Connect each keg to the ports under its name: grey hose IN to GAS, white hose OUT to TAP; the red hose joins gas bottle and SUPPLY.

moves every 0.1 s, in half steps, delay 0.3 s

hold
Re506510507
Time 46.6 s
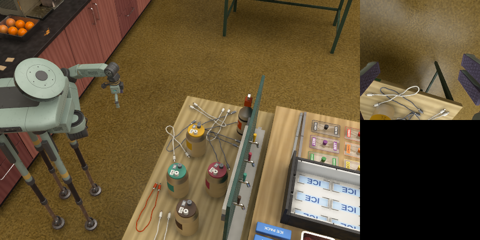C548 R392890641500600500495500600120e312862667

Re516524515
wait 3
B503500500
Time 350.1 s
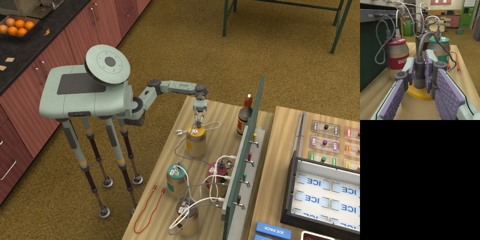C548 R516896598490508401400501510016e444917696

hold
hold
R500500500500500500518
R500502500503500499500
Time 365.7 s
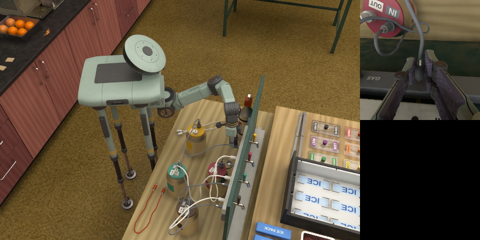C548 R560876538509599488531508595016e544853626

R524502494498498495500
R526502493
R527502491
R527502491495498492500
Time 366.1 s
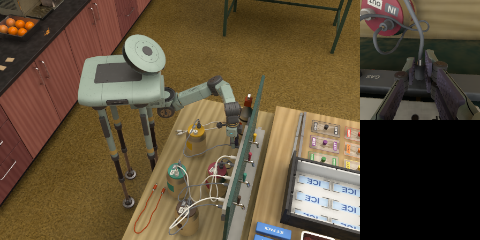C548 R561876537510599488532508594016e544853626

hold
hold
R507502498497498497500
R497502503498500499500
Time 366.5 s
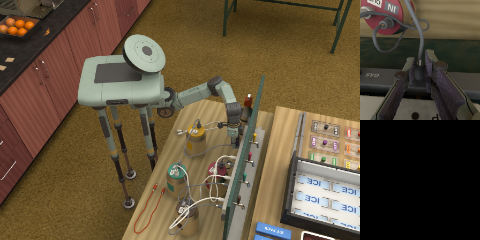C548 R562876537510599488532508595016e544853625

R494502504500500500500
hold
hold
R497500501500500500518
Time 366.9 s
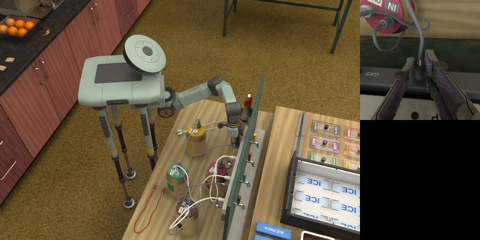C548 R562876537510599488531509595016e544853626

R500498500
hold
hold
R497492501
R495482502
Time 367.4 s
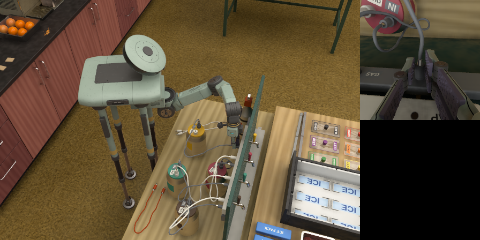C548 R562876537510599487531509595023e544853626

R494474504
R494472504
R495476502
R497482503
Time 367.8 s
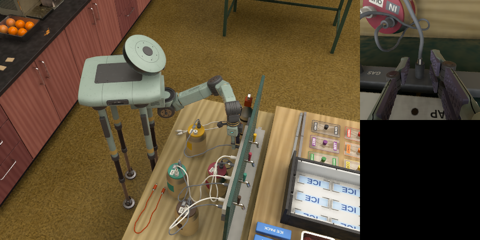C548 R561874537510599488531509595034e543851626

R497490501
R499498502
hold
hold
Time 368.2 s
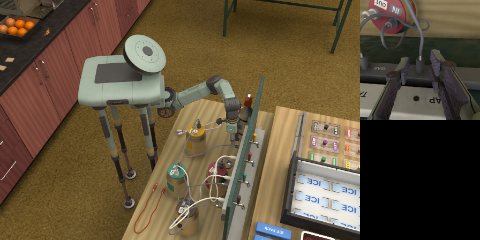C548 R560869538510599488531509595034e542849625

R496488499500488500500
R494476500498474499500
R488472504496464499500
R487476506496462499500e490484503
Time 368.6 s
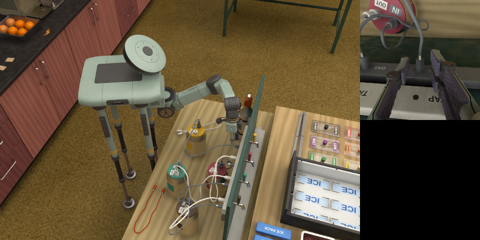C548 R560869538510599488530509595034e541849625

R489484506496468499500e497494503
R492494505496478499500e500500504
R497498503498488499500
hold
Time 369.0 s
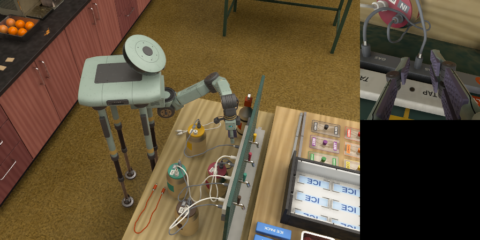C548 R558863539514598488505511599034e539845626

hold
hold
B499500500
B493501500
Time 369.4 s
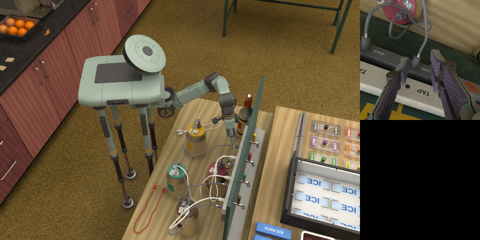C548 R557863540516598488497512599034e539845626

B484504500
R496498500 B472507500
B461509500
B451511500
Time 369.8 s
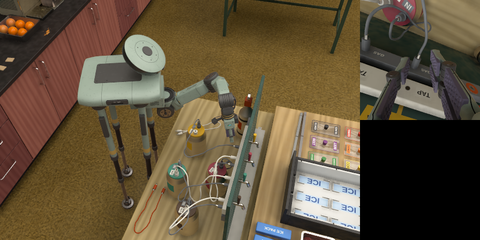C548 R554863540515598488497512599034e536845626

B445512500
B441514500
B437515500
B436515500
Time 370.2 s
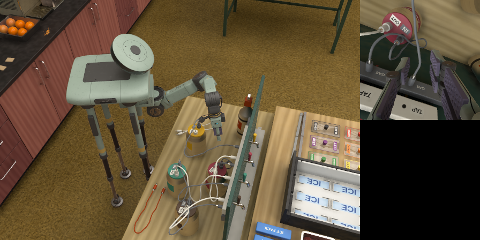C548 R534863544515598488498512599034e516845630

B439514500
B443513500
B448512500
B456510500
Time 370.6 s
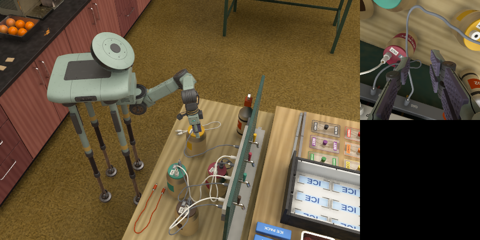C548 R506862549516598488498512599034e488845635

B467508500
B477505500
B489503500
hold
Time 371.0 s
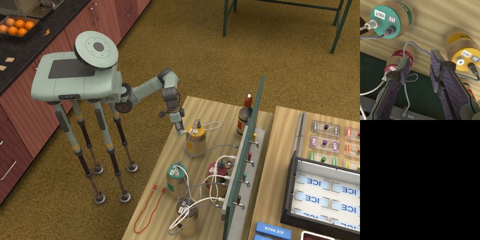C548 R485863553516598488498512599034e468845639

hold
hold
hold
hold
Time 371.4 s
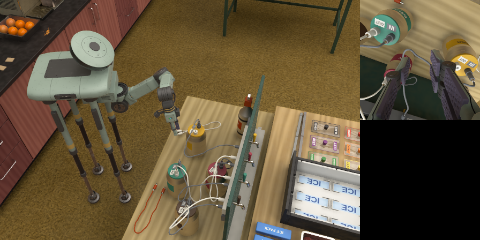C548 R484863553516598488497512599034e466845640

hold
R494500504498486499516
R487500512494470498500e501500515
R479504522493456497500e503502525
R475512531492446499500e501500532
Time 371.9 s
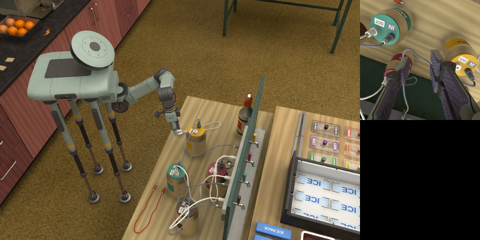C548 R483863554516598488493513599035e465845640

R475518538494444500500e498498540
R477522543493444502500e497498542
R477526549494442504500e495498547
R479530554494444504500e497502548
